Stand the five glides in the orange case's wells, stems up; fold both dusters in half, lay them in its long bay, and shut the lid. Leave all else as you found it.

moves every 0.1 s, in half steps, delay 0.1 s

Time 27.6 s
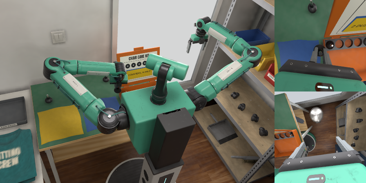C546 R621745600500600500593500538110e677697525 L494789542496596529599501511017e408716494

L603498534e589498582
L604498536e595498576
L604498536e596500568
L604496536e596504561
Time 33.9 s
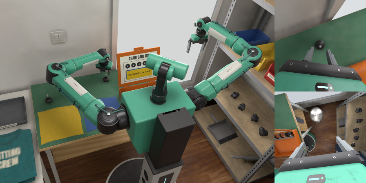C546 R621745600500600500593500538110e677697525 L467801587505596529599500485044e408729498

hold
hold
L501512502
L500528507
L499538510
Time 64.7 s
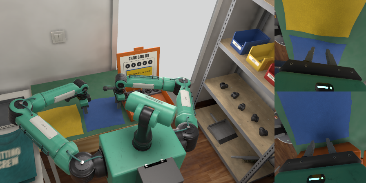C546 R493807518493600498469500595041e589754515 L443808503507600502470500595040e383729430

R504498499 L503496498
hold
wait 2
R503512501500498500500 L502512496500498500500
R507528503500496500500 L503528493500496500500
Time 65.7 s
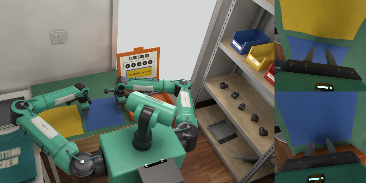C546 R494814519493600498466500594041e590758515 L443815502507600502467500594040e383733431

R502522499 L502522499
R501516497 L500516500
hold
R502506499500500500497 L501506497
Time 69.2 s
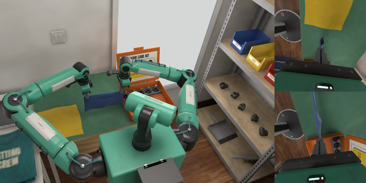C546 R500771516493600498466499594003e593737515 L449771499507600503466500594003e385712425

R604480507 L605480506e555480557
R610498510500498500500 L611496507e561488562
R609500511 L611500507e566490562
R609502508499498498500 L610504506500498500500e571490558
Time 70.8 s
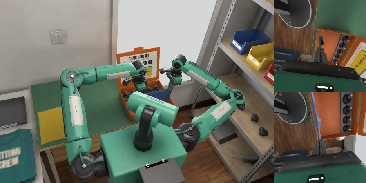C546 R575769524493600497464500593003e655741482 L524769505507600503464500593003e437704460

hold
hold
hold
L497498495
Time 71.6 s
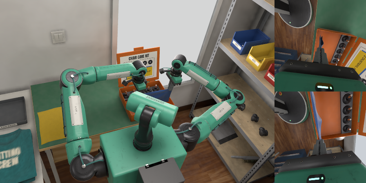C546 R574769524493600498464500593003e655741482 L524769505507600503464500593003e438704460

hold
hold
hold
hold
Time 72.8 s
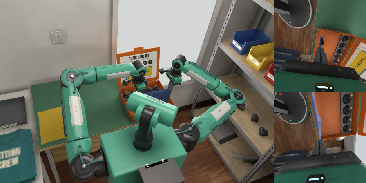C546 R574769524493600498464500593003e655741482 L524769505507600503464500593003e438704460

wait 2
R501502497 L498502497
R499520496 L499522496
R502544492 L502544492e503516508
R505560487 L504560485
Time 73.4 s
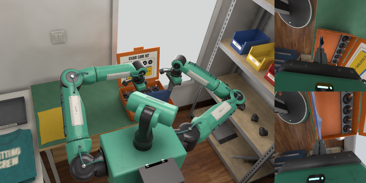C546 R574771524493600497464500593003e655742482 L524771505507600503464500593003e437705460

R509564477 L507564478
R511558466 L512560468
R513550462 L512550461
R510544472 L509546470
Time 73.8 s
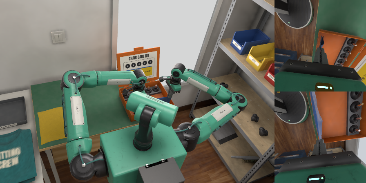C546 R576784520493600498464500593003e659744477 L526784501507600503464500593003e438709462

R502544489 L501546490
R493542514 L491544516
R485540534e483504526 L485538534
R480534545e473504535 L480534545
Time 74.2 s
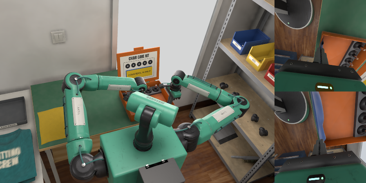C546 R577794518493600498464500593003e661746475 L527794499507600503464500593003e439714464

R477528549 L479532548
R479528548 L479528548
R480530549 L479528548
R481530547 L479528548
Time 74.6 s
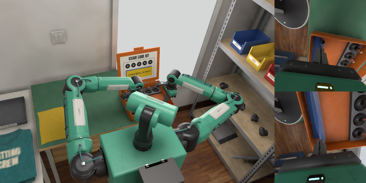C546 R573801529493600497464500593003e655747482 L523801510507600502464501593003e439721466

R480528545 L480530545e510526508
R482528541 L480530542
R484528540 L484530540
R484530537 L484530537
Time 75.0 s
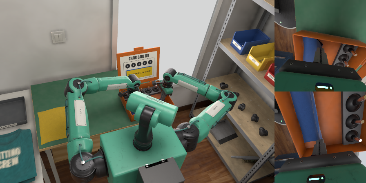C546 R569808539493600497464500593003e649750488 L519807520507600502464500593003e440726467

R483528536 L483530536
R485526532 L485528532
R486524529 L486524529
R490514521 L490514521
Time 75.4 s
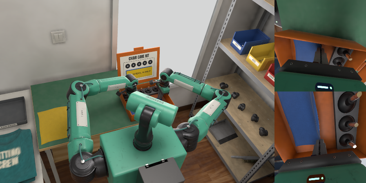C546 R566814547493600497464500593003e643753493 L516814528507600502464500593003e442732469

R493504514501500502513 L493506514502500499513
R495498511 L494500509
R493496512 L492496510
R493492512 L493492512
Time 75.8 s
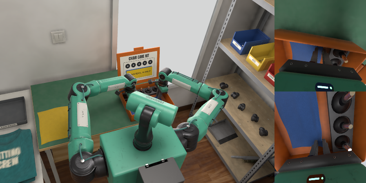C546 R564816551492600497464500593016e641754495 L514817532508600503464500593016e443735469

R492488510 L495490511
R496490505
L497494499
hold
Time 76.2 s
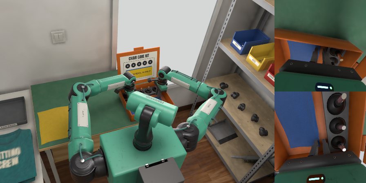C546 R563815553492600497464500593016e639754496 L513815534508600503464500593016e444735469

hold
R499474498 L501474497
R499446498 L501448497
R495416496 L494418494
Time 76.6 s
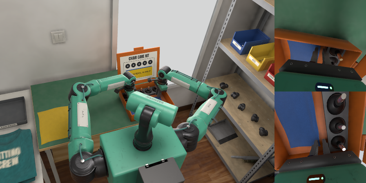C546 R563814553492600497464500593016e639754496 L513814534508600503464500593016e444734469

R489404491499500498503e491466511 L483406490500500500503
R463410481 L458414480e462448482
R434428470 L428436469
R409460462 L407464462
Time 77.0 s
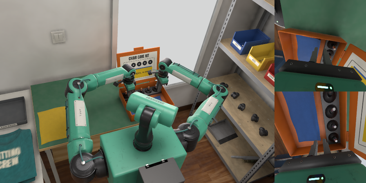C546 R560796552492600497464500593019e638747498 L509797532508600503464500593019e438724466

R399484457500500500503 L399488457498500501503
R397498454 L398498456
R398498453 L398498456
R398498453 L397498454500500500500
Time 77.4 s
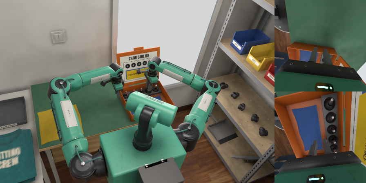C546 R541791544493600497464500593022e627747504 L490792524507600503464500593022e420719458

R397498454500498500504 L397498454500500500504e418496447
R397498454 L397500454e423496443
R397498454 L398498456e428496440
R397498454 L398500456
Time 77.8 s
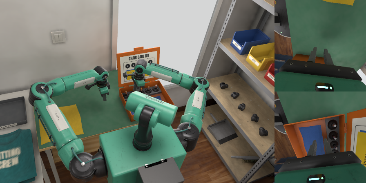C546 R519791535493600497463500593026e611747511 L468792515508600503464500593026e402717446

R397498454501500502503e408498521 L398498456500500500504
R397498454e407498517 L398498456
R399498454e407498512 L399498454
R399500454e399502508 L399500454
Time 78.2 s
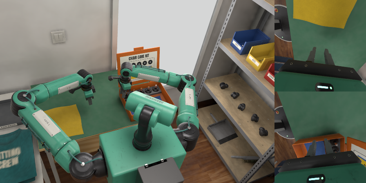C546 R498791525493600497463500593029e593747515 L447792506508600503464500593030e387718431

R401498456500500500504e403498503 L398498456498500501503
R399498454 L398498456
R399498454 L401498456
R399498454 L401498456e465510430
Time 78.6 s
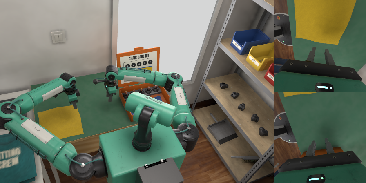C546 R476791516493600497463500593033e572746516 L425793497508600503464500593033e376720415

R401498456501500502504 L401498456501498502504e469510429
R399498454 L401498456e473512431
R401500453 L401500453e477516434
R402502455 L402502455
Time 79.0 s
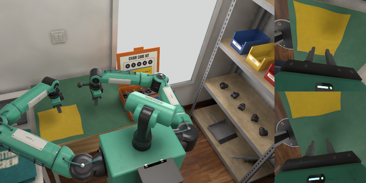C546 R454791507493600497463500593037e550746512 L404793488508600504464500593037e369723399

R404510458501500502503 L404510458498500501503
R418532464 L419532465
R437554470 L438556472
R464560483e462528475 L464560483
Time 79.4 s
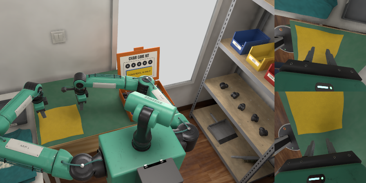C546 R434795498493600497463500593040e531747503 L384796479508600503464500593040e365727386

R488552493 L486550493
R503532501 L502530499
R504518499 L504516499
R503508498 L502506499
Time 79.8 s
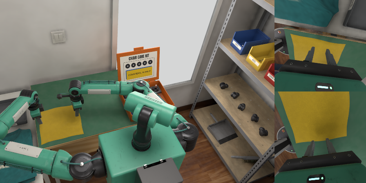C546 R429806496493600497463500593040e526752500 L379807477508600503464500593040e364731385

hold
R502500499 L502500499
hold
hold
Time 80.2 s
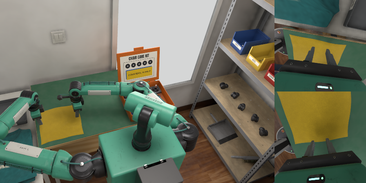C546 R429807496493600497463500593040e526753500 L379808477508600503464500593040e364732385

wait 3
R504498499 L504498499
R507498500 L507496500
hold
hold
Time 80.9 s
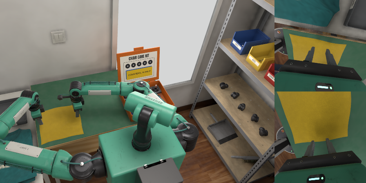C546 R430807496493600497463500593040e527753500 L380808477508600503464500593040e364732385

hold
R502522496 L503522493
R504546492 L503546491e500510507
R504556492 L503556491
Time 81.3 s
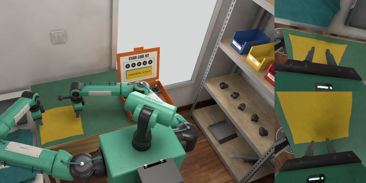C546 R430810496493600497463500593040e527754500 L380811477508600503464500593040e364732385

R505548497 L503546498
R503536498 L503536498
R503522498 L503520498
L502508499
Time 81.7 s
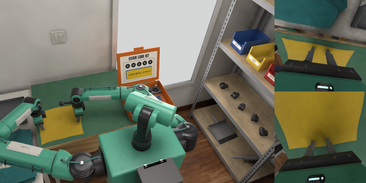C546 R430820495493600497463500593040e527760500 L380821476508600503464500593040e364735386

hold
hold
R502504499500500500490 L503504498500500500490
hold
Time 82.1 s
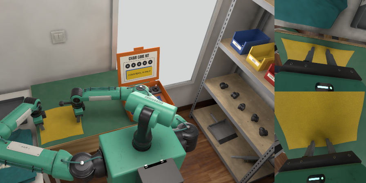C546 R430819495493600498463500593040e527760499 L380821476507600503464500593037e364735387

L502502499
hold
hold
hold
hold
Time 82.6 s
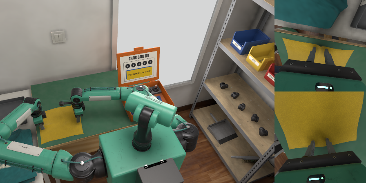C546 R430820495493600497463500593030e527760499 L380821476507600503464500593030e364735387

hold
R503504501500500500492 L502504499500500500491
R503506501
R503506501500500500490 L502506499500500500490
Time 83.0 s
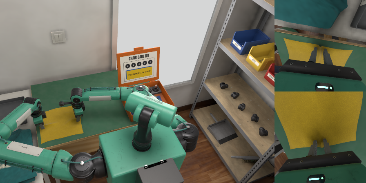C546 R430820495493600497463500593022e527760499 L380821476507600503464500593022e364735387

R503508501
R503508501500500500493 L501508497500500500494
R503510501500500500493 L501508497500500500494
L502510499500500500495
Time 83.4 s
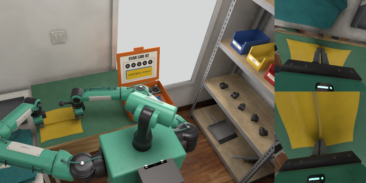C546 R430819495492600498463499593004e527760499 L380821476507600503464500593005e364735387

hold
hold
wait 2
R503490498 L502488496
R502468496e499478503 L502466496
